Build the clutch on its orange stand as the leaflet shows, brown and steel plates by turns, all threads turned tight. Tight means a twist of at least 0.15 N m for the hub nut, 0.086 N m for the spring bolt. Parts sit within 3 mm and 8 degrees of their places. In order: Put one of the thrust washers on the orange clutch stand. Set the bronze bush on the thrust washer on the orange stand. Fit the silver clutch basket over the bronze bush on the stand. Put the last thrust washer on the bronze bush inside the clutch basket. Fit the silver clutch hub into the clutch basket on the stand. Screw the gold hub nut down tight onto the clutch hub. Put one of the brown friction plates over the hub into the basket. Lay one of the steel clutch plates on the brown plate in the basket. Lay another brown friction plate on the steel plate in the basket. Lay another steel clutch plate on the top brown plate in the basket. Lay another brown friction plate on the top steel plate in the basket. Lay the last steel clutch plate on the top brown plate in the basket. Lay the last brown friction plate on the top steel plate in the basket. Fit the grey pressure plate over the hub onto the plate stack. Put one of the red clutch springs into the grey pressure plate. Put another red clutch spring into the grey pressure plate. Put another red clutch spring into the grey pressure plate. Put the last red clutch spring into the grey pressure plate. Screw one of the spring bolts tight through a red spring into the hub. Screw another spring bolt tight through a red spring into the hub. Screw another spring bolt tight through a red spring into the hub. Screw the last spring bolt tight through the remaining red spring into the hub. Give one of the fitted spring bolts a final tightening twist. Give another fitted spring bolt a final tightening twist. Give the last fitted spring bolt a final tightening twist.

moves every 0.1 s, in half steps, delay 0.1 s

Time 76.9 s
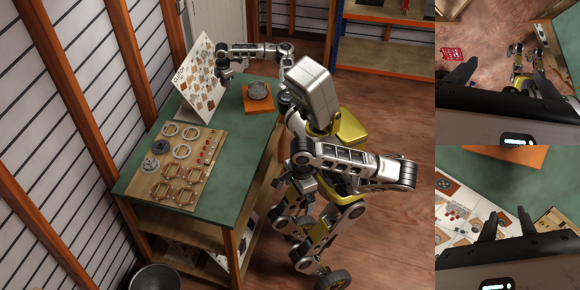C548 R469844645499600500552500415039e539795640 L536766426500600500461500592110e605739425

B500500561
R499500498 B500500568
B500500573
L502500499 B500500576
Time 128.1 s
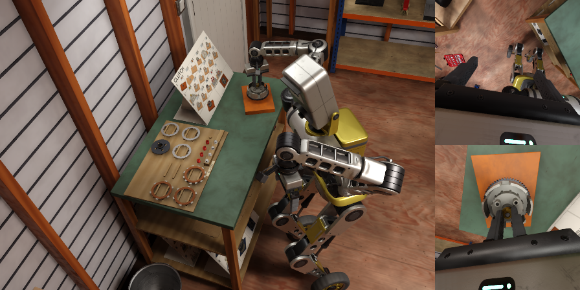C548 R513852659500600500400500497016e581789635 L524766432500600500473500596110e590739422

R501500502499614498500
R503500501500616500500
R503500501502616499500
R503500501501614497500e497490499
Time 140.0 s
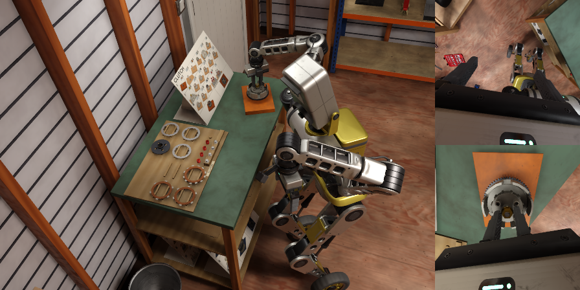C548 R513853659500600500586500551025e580782634 L524766432500600500473500596110e590739422

R500500500499384498500e504516502
R500500500500384500500
R500500500500384500500
R503500501500384500500
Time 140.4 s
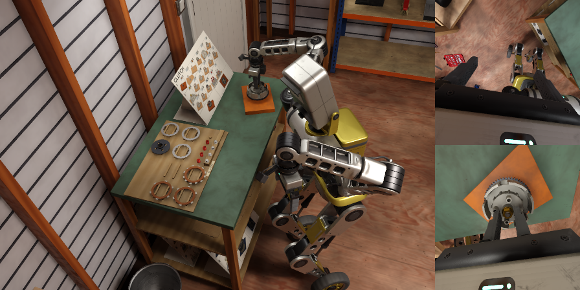C548 R514853659500600500515500599025e580785635 L524766432500600500474500596110e590739422

R500500500498384501500e505518501
R500500500498384501500
R500502500500384500500
R500500500500384500500
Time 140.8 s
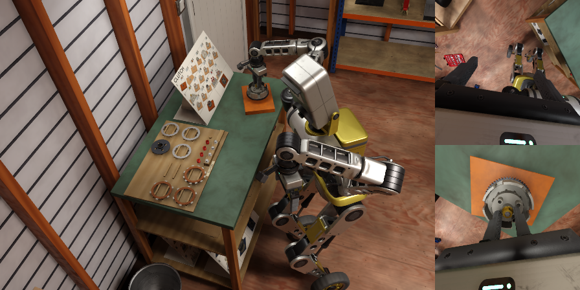C548 R514853659500600500433500574025e581787635 L524766432500600500474500596110e590739422

R499500498500410500500
R498500501501458502500
R500500500500490500500
hold
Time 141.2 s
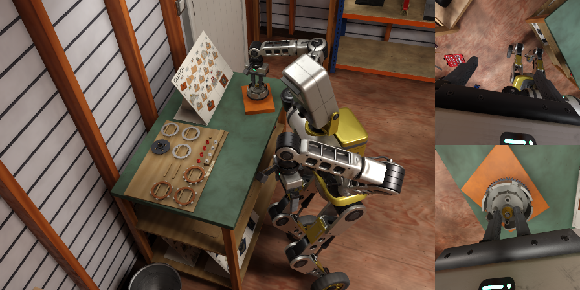C548 R514853659500600500409500541025e581788635 L524766432500600500473500596110e590739422

R500500500500500500500
hold
hold
R500500500500500500475
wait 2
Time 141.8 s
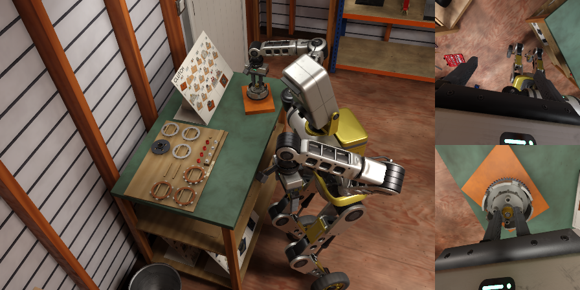C548 R513853659500600500409500541016e581788635 L524766432500600500473500596110e590739422

hold
R500500500500526500500e498504501
R500500500500570500500
R500500500500598500500
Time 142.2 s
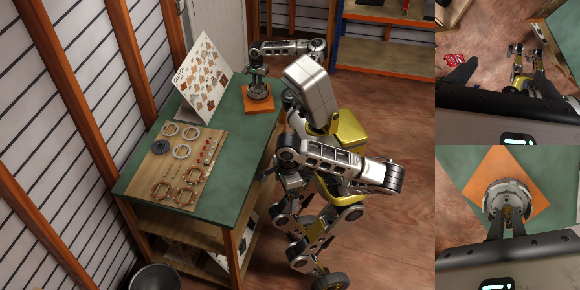C548 R513853659500600500422500562016e581788635 L524766432500600500473500596110e590739422

R500500500500606500500e497490499
R500500500500608500500
R500500500501608497500e496490500
R500500500501608497500
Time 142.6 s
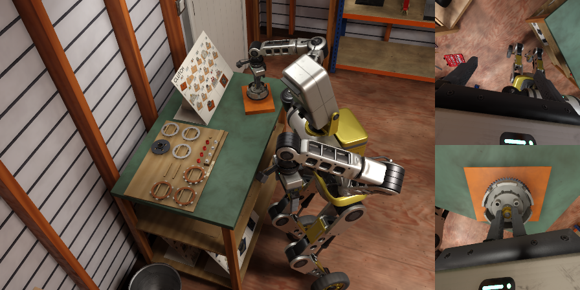C548 R513853659500600500491500600016e580785635 L524766432500600500473500596110e590739422

R500500500500610500500
R500500500500478500500
hold
hold
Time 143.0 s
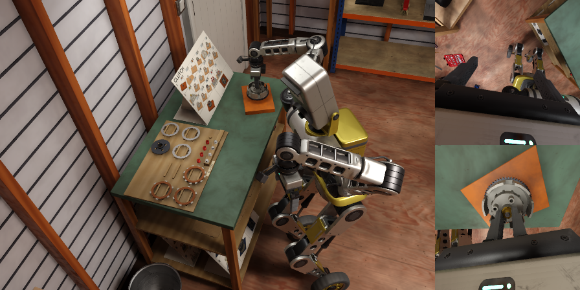C548 R514853659501600500503500600017e580784635 L524766432500600500474500596110e590739422

hold
hold
R500500500500534500500
R500498500500564500500e500500500
